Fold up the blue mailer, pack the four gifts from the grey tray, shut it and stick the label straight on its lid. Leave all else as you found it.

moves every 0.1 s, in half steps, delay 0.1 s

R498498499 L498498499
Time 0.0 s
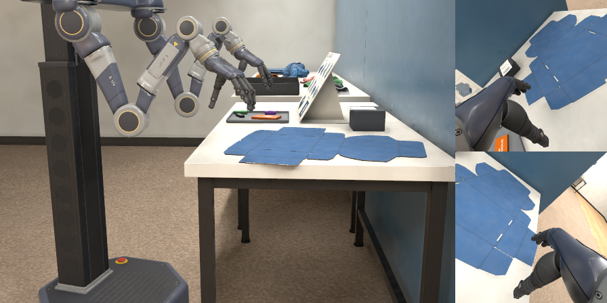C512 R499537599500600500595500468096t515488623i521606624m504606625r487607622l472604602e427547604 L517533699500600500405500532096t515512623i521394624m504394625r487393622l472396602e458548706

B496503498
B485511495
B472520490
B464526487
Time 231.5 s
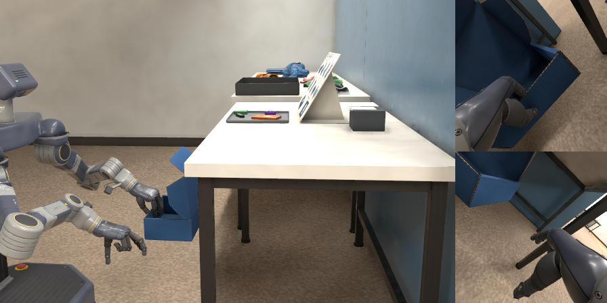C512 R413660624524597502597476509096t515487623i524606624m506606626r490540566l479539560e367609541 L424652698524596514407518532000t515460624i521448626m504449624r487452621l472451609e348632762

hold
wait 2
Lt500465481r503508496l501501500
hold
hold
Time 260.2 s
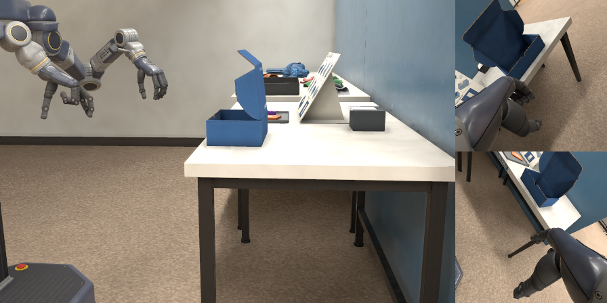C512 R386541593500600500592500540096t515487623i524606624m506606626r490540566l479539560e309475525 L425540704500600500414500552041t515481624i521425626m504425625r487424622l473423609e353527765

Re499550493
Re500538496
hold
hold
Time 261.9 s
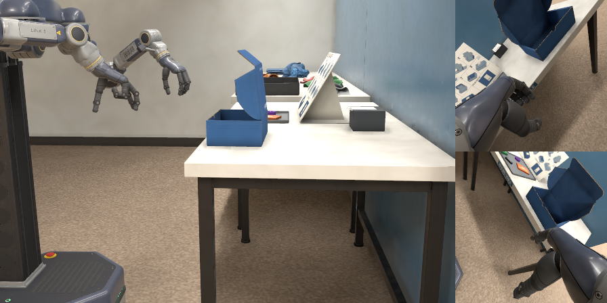C512 R416541633500600500588500548096t515487623i524606624m506606626r490540566l479539560e348482562 L446540748500600500410500545041t515481624i521425626m504425625r487424622l473423609e371527805

B538559520
B538560520
B537560520
B537558519
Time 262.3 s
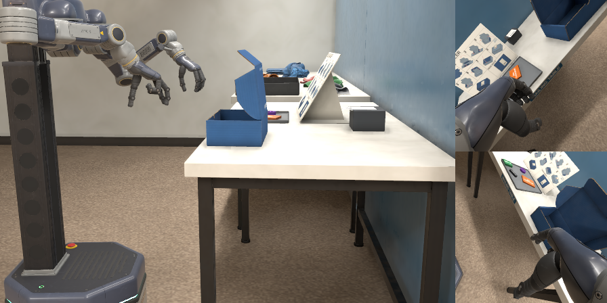C512 R436541664500600500585500553096t515487623i524606624m506606626r490540566l479539560e372482589 L459540780500600500408500539041t515481624i521425626m504425625r487424622l473423609e381527833

B536556519
B534553518
B531549516
B529545515
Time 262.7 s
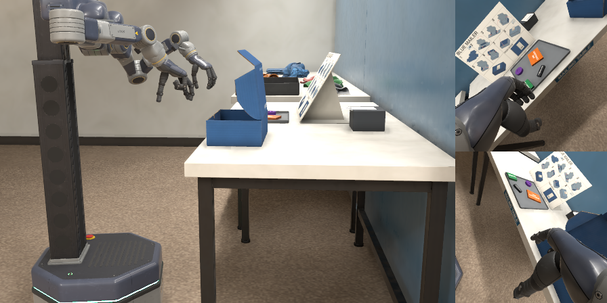C512 R453541694500600500582500557096t515487623i524606624m506606626r490540566l479539560e393482614 L469540811500600499406500534041t515481624i521425626m504425625r487424622l473423609e388527859

B526541514
B522535512
B518528509
B515522507
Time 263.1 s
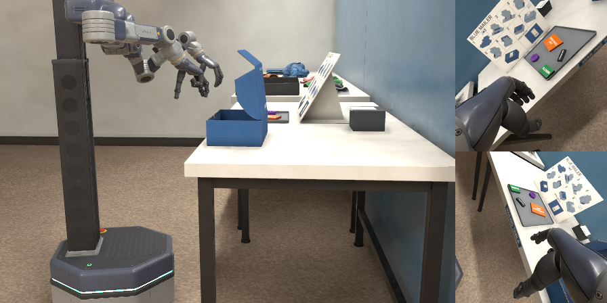C512 R463541716500600500580500561096t515487623i524606624m506606626r490540566l479539560e405482632 L475540833500600499405500530041t515481624i521425626m504425625r487424622l473423609e392527876

B510516505
R497500496500500500500 B505509503
hold
hold
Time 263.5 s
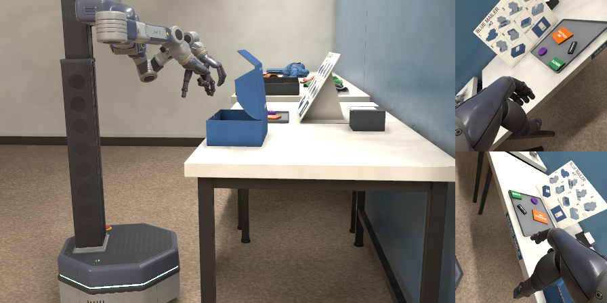C512 R467541723500600500579500562096t515487623i524606624m506606626r490540566l479539560e409482637 L477540841500600499404500529041t515481624i521425626m504425625r487424622l473423609e393527881

hold
hold
hold
hold
